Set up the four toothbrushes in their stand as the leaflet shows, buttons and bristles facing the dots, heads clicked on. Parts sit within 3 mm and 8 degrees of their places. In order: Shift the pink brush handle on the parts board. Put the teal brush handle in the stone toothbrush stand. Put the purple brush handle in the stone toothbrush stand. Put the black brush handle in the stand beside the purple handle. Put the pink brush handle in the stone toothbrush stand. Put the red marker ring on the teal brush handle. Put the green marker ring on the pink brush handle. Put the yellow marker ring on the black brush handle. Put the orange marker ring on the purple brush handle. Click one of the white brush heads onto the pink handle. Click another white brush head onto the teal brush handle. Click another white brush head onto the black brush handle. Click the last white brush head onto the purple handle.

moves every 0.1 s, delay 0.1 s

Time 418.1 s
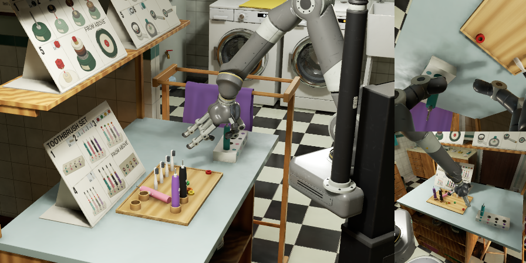C522 R518718766489594533404499471039t500468658i530621660m500530660r470621660e585583705

R477489458500502500500i500505496r500505496
R477491457499502499500i500505496r500505496
R477493457499502499500i500503497r500503497
R477494457500502500500
R477495457500502500500
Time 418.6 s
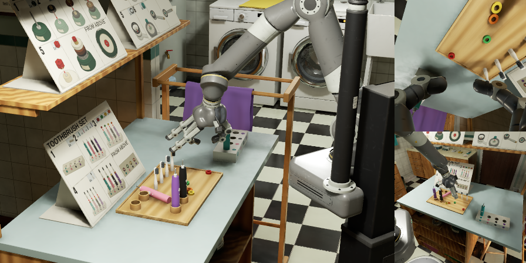C522 R504712740491594534403500476039t500468658i530623658m500530660r470623658e582582697

R477495457499502500500
R477497456499502500500
R477498456
R477498456500501500500
R477498457500502500500
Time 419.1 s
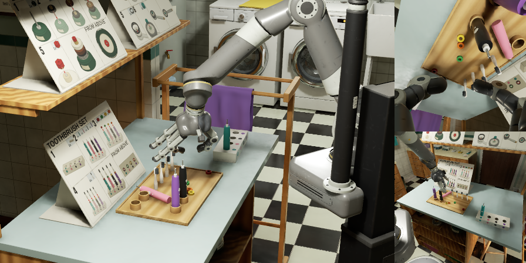C522 R493710718492594534402500478039t500468658i530622659m500530660r470622659e575585691

R478499458500502500500
R480500462
R486500472499501500500
R491500482499501500500
R496500492
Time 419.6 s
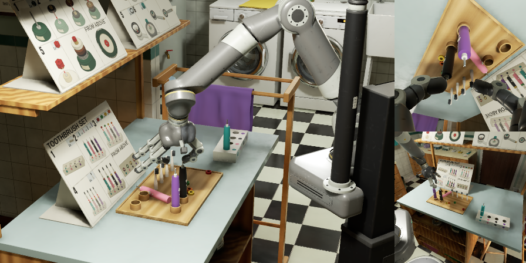C522 R482710698494594534402500482039t500468658i530622659m500530660r470622659e567589686

hold
hold
hold
R501508498
R501519496
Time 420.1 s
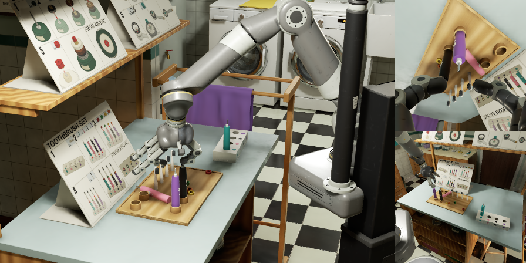C522 R482710697494594533402500482039t500468658i530622659m500530660r470622659e566589686

R501530494
R502535493
R502530495
R502520497
R501509498i500504496
